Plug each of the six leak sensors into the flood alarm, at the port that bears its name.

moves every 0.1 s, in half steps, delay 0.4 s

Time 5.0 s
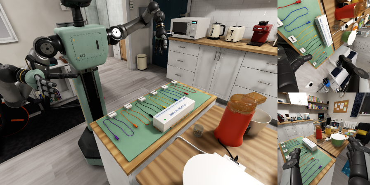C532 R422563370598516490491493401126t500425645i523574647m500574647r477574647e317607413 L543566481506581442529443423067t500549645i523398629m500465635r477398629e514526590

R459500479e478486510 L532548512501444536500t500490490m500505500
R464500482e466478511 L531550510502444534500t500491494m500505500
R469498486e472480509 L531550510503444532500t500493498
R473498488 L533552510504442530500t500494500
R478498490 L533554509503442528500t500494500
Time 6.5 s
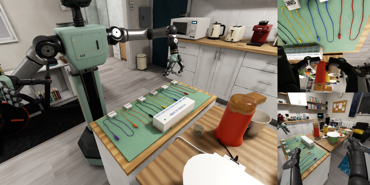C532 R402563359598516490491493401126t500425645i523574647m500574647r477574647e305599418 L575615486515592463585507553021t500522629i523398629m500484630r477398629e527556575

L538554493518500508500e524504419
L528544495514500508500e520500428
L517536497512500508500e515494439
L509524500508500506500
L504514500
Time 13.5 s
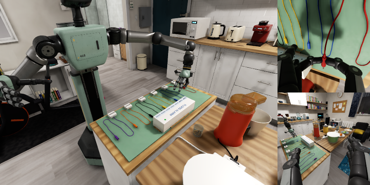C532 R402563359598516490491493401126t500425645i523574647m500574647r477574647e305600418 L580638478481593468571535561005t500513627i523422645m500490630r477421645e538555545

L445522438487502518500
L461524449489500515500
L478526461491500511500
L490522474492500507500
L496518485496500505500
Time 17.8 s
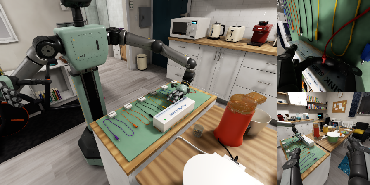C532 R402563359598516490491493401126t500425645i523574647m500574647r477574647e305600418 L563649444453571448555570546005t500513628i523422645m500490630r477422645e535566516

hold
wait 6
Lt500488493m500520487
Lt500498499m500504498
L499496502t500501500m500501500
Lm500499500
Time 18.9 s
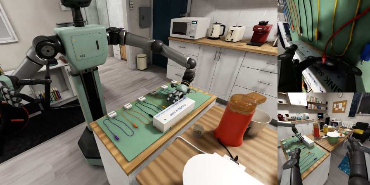C532 R401563359598516490491493401126t500425645i523574647m500574647r477574647e305600418 L563649444453571448555570546005t500513628i523422645m500490630r477422645e535566516

L497498501t500501499
Lt500501499m500500499
Lt500504499i500498499m500497499r500498499
Lt500507500i500489494m500493499r500488494
Lt500506501i500483491m500493500r500484490
Lt500503501i500485491m500496500r500483489
Lt500500501i500488492
Li500490493
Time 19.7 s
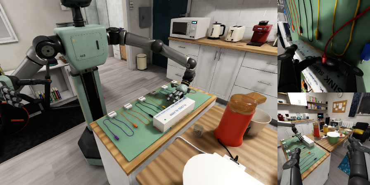C532 R402563359598516490491493401126t500425645i523574647m500574647r477574647e305600418 L563649444453571448555570546012t500517628i523422644m500487630r477421645e536566517

Lr500496497
Li500495496r500496496
L497498503r500496496
hold
L496498505r500498498
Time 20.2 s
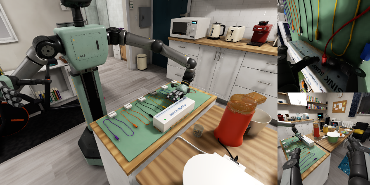C532 R402563359598516490491493401126t500425645i523574647m500574647r477574647e305600418 L563649444453571448555570546021t500520629i523401632m500482630r477402634e536566517

L495498506r500495496
L497496507
L503488512
L510478518
L514468526
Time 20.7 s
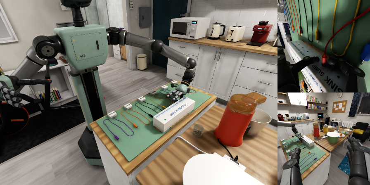C532 R402563359598516490491493401126t500425645i523574647m500574647r477574647e305600418 L563649445453571448555570546020t500520629i523398629m500482630r477403634e536566518

L512462532501500498500
L502464529503500493500e508472561
L485468524507500485500e508478585
L468472518511500476500
L456474509513498471500
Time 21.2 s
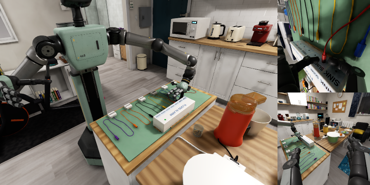C532 R402563359598516490491493401126t500425645i523574647m500574647r477574647e305600418 L565644449453572448555570546020t500520629i523398629m500482630r477399630e537562523

L450478504515498467500
L449484496517498468500
L451490491518498471500
L454500486521500472500
L461508480524500476500
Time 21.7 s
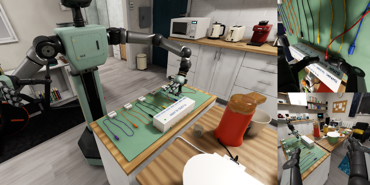C532 R402563360598516490491493401126t500425645i523574647m500574647r477574647e305600418 L559637453469584455566553553020t500520629i523398629m500482630r477398630e537557545

L467516476525498479500
L472524474523498479500
L476528476518500484500
L482528481512500488500
L488524488509500491500e499496460
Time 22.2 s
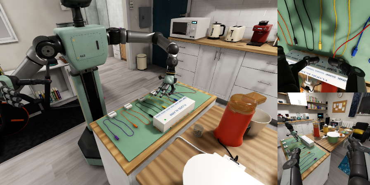C532 R402563359598516490491493401126t500425645i523574647m500574647r477574647e305600418 L548637450493596472576524561020t500520629i523398629m500482630r477398630e538556538

L494518495e499494473
L497508497502500496500e500494487
hold
L500498500500500500500
hold
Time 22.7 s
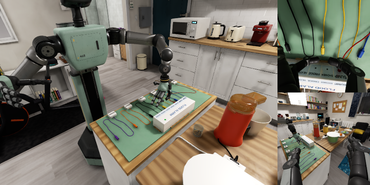C532 R402563359598516490491493401126t500425645i523574647m500574647r477574647e305600418 L543644445504599485577507564020t500520629i523398629m500482630r477398630e538557527

hold
hold
L499508502500498500500
L498518499500496500500
L498532495500496500500
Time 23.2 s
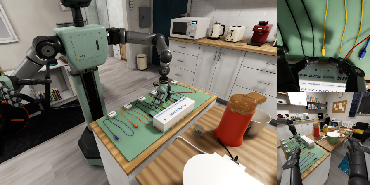C532 R401563359598516490491493401126t500425645i523574647m500574647r477574647e305600418 L543645444505599486577505564020t500520629i523398629m500482630r477398630e538556525

L498540495499496502500
L498540499
L500530500
L499520502
L499512502
hold
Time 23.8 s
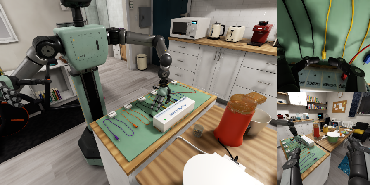C532 R401563359598516490491493401126t500425645i523574647m500574647r477574647e305600418 L543652443505599486575505566020t500520629i523398629m500482630r477398630e538559523

hold
Lt500499500m500501500
Lt500495500m500504500
hold
Lm500504500
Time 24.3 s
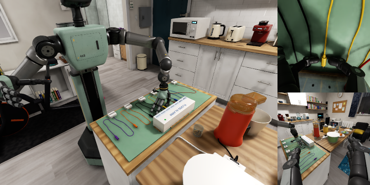C532 R401563359598516490491493401126t500425645i523574647m500574647r477574647e305600418 L543657443505599486575506566020t500520628i523398629m500482630r477398630e537562522

Lt500497500m500505500
Lt500497500
Lm500505500
Lt500498498i500501501m500505497
Lt500490493i500504503m500517488r500502502
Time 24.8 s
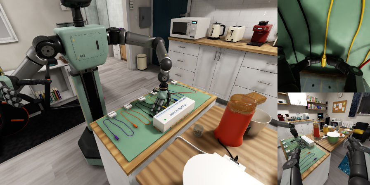C532 R401563359598516490491493401126t500425645i523574647m500574647r477574647e305600418 L543657443505599486575506566012t500516628i523398629m500486630r477398630e537562522

Lt500484488i500506505m500526479r500505504
Lt500482487i500506505m500527477r500508506
Lt500481488i500506505m500528479r500507506
Li500506505r500506505
Li500506505m500528478r500507504
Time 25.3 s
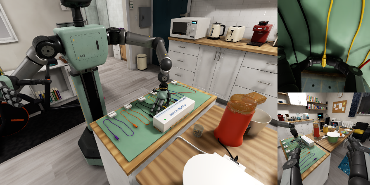C532 R401563359598516490491493401126t500425645i523574647m500574647r477574647e305600418 L543657443505599486575506566006t500513627i523401632m500490629r477400632e537562522

Li500506505
Li500507505m500529477r500503502
L501498503
L502492505
L502482505500500500500
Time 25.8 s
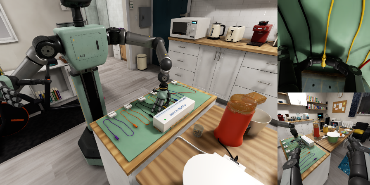C532 R401563359598516490491493401126t500425645i523574647m500574647r477574647e305600418 L543657443505599486575506566005t500512627i523405635m500490630r477412641e537562522

L506462507496500505500
L510442511491500511500
L517430516485502519500
L522430523482502525500
L534446531480502528500
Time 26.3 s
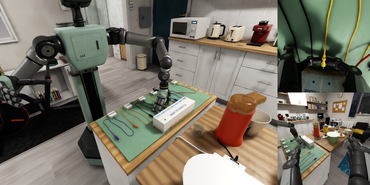C532 R402563359598516490491493401126t500425645i523574647m500574647r477574647e305600418 L543654443504599485575507566005t500512628i523412641m500490630r477414642e537561523

L543472537478504529500
L552492541477504531500e497498536
L557504539478502529500
L558518531481500527500
L551534523486502522500
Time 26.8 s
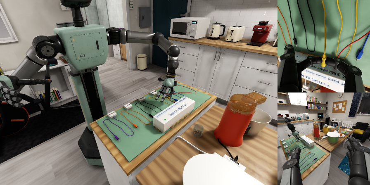C532 R401563359598516490491493401126t500425645i523574647m500574647r477574647e305600418 L549638449484594470572532562005t500512628i523413641m500490630r477413642e538556537

L542536510488502517500
L528534502491500509500
L516526499496500505500
L509518500497500503500
L504508500
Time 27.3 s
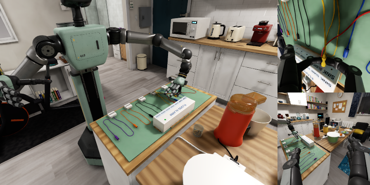C532 R402563359598516490491493401126t500425645i523574647m500574647r477574647e305600418 L564643457461581455562558552005t500512628i523413641m500490630r477413642e538558538

L502504501
hold
L499500502
hold
hold
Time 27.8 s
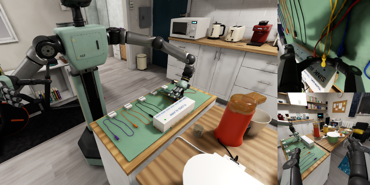C532 R402563359598516490491493401126t500425645i523574647m500574647r477574647e305600418 L567648456458577452560563549005t500512628i523413641m500490630r477413642e538562527

hold
L500498500498500504500
L501500498495498506500
L502502495492498507500
L502504496492498507500
L502502495493500506500
L504500495
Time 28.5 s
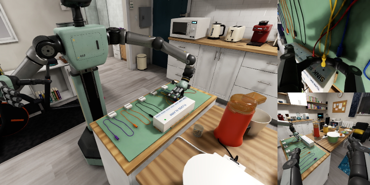C532 R402563359598516490491493401126t500425645i523574647m500574647r477574647e305600418 L568649456457576452559564549005t500512628i523413641m500490630r477413642e537562526

L505498494
L505498494
L504498495
L505498494
L506498492500498500500
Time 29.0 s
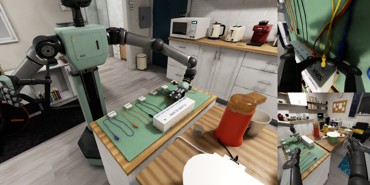C532 R402563359598516490491493401126t500425645i523574647m500574647r477574647e305600418 L569649454454571447555570546005t500512628i523413641m500490630r477413642e536564517

L506498492
L508496493
L509496491
L509496491t500483488m500529475
L509494491
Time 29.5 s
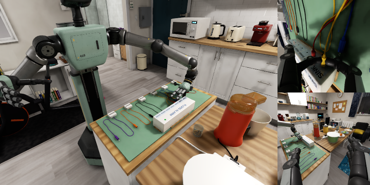C532 R401563359598516490491493401126t500425645i523574647m500574647r477574647e305600418 L571650452454572448555570546005t500512627i523413641m500490630r477413642e535564513

L509494489
L499498502
hold
hold
hold
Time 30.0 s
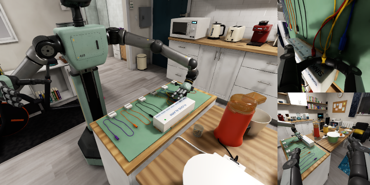C532 R401563360598515490491493401126t500425645i523574647m500574647r477574647e305600418 L572649451454572448555569547005t500512628i523413641m500489630r477413642e534565509

hold
hold
L499498502
hold
hold
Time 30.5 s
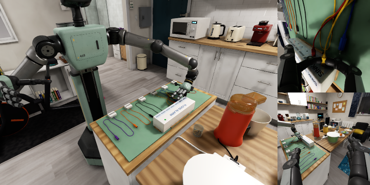C532 R401563359598516490491493401126t500425645i523574647m500574647r477574647e305600418 L571650451454572447555569546005t500512628i523413641m500489630r477413642e534565511

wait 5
Lt500485489i500499499m500526480
Lt500493496i500499500m500512493r500499500
L497496501t500501500m500501500
Li500499499m500500501
Lt500501500m500500499
Li500501501m500500499
Lt500502499i500502502m500499499
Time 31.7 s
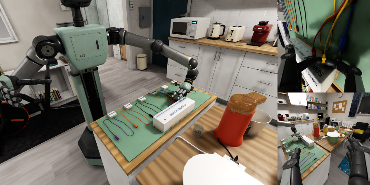C532 R401563359598516490491493401126t500425645i523574647m500574647r477574647e305600418 L571649451454571447555569546005t500512628i523414642m500489630r477413641e535564511

Lt500506500i500497498m500494500r500497499
Lt500507500i500491494m500493499r500491494
Lt500506501i500491494m500495500r500490493
Lt500502501i500491493m500498500r500494496
Lt500500501i500493495r500495496
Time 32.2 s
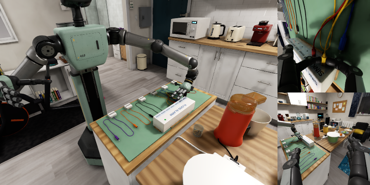C532 R402563359598516490491493401126t500425645i523574647m500574647r477574647e305600418 L571649451454572447555569546010t500515628i523414642m500487630r477413641e535564512

Lr500495496
Lr500494495
Li500495495
hold
L497498503
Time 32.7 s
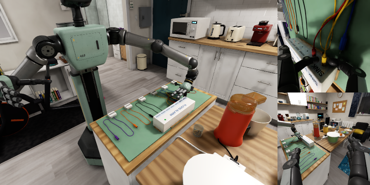C532 R402563359598516490491493401126t500425645i523574647m500574647r477574647e305600418 L571649451454572447555569546021t500520629i523404635m500481630r477403634e535564512

L496498505r500499499
L495498506
L499492511
L506484516
L512474523
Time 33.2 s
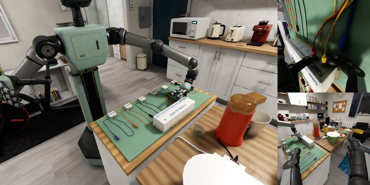C532 R402563359598516490491493401126t500425645i523574647m500574647r477574647e305600418 L571649451454572447555569546021t500520629i523399630m500481630r477398630e535564512

L514468528r500498498
L506466525501500498500
L494470517502500496500
L475476506501500492500e513486578
L462478496504500486500e509490605
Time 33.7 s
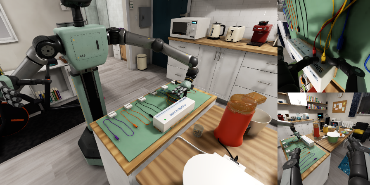C532 R402563359598516490491493401126t500425645i523574647m500574647r477574647e305600418 L573646455454572447555569546021t500520629i523398629m500481630r477399631e536561515

L454474490504500482500
L441476480504500477500
L431476473505500474500
L419478465508500473500
L409482459509498471500
